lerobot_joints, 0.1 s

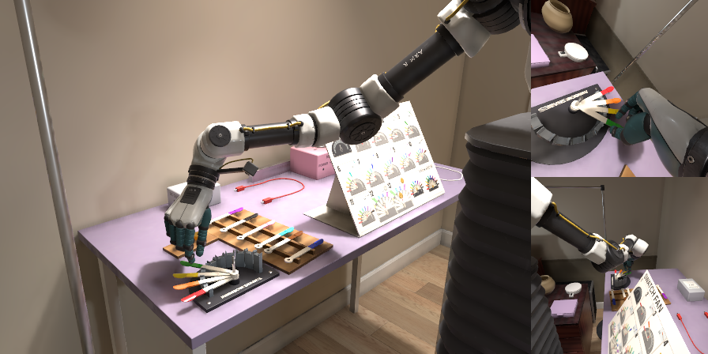R joints 23 38 62 65 -64 -55, 500 -479 58, 4 1 -100, 87 50 4, 7, tips 16 31 125, 16 62 126, 6 44 74, -10 40 65, -21 39 59. Torso joints 444. Base. Camera 858 232 508, -57 -75 -34, -79 61 -1
{"j1.pos": 22.9, "j2.pos": 38.2, "j3.pos": 61.7, "j4.pos": 65.2, "j5.pos": -63.8, "j6.pos": -54.6, "grip.pos": 7, "thumb_x.pos": 15.6, "thumb_y.pos": 31.1, "thumb_z.pos": 124.9, "index_x.pos": 15.7, "index_y.pos": 62.0, "index_z.pos": 125.5, "middle_x.pos": 6.0, "middle_y.pos": 43.7, "middle_z.pos": 73.6, "ring_x.pos": -9.9, "ring_y.pos": 40.1, "ring_z.pos": 65.5, "little_x.pos": -21.5, "little_y.pos": 38.9, "little_z.pos": 59.2, "t1.pos": 444.1, "forward.pos": 0.0, "left.pos": 0.0, "turn_left.pos": 0.0}

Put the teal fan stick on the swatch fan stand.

{"j1.pos": 11.9, "j2.pos": 41.7, "j3.pos": 79.3, "j4.pos": 60.5, "j5.pos": -58.8, "j6.pos": -36.6, "grip.pos": 7, "thumb_x.pos": 15.7, "thumb_y.pos": 30.9, "thumb_z.pos": 125.0, "index_x.pos": 15.5, "index_y.pos": 61.7, "index_z.pos": 125.5, "middle_x.pos": 6.0, "middle_y.pos": 43.7, "middle_z.pos": 73.9, "ring_x.pos": -10.0, "ring_y.pos": 40.1, "ring_z.pos": 65.2, "little_x.pos": -21.1, "little_y.pos": 39.0, "little_z.pos": 59.0, "t1.pos": 444.1, "forward.pos": 0.0, "left.pos": 0.0, "turn_left.pos": 0.0}
